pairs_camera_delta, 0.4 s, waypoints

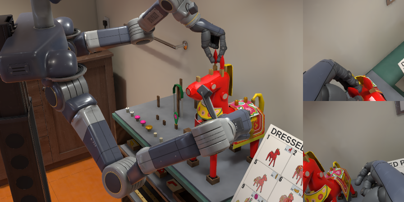R 203 54 1003, -14 9 99, 95 -26 15, 20, tips 17 23 106, 17 72 107, 6 44 74, -10 40 66, -21 39 60. L 208 -138 1175, 15 96 24, -97 19 -18, 3, tips 15 -37 124, 24 -54 126, 6 -55 126, -10 -42 56, -22 -42 51. Base. Camera 832, -4 -90 -44

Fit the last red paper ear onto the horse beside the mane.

R: position x=+0 y=-1 z=+0 rotation rx=-0.2 ry=+0.1 rz=+0.0 grip=+1 thumb thumb_x=+0 thumb_y=+0 thumb_z=+0 index index_x=+0 index_y=+1 index_z=+0 middle middle_x=+0 middle_y=+0 middle_z=+0 ring ring_x=+0 ring_y=+1 ring_z=-1 little little_x=+0 little_y=+0 little_z=+0 | L: position x=+1 y=+7 z=+4 rotation rx=-0.6 ry=+0.1 rz=-0.1 grip=-3 thumb thumb_x=+1 thumb_y=-8 thumb_z=-2 index index_x=-1 index_y=+4 index_z=-1 middle middle_x=+0 middle_y=+4 middle_z=-2 ring ring_x=+0 ring_y=+0 ring_z=+0 little little_x=+1 little_y=+0 little_z=+1 | base forward=+0 left=+0 turn_left=+0.0
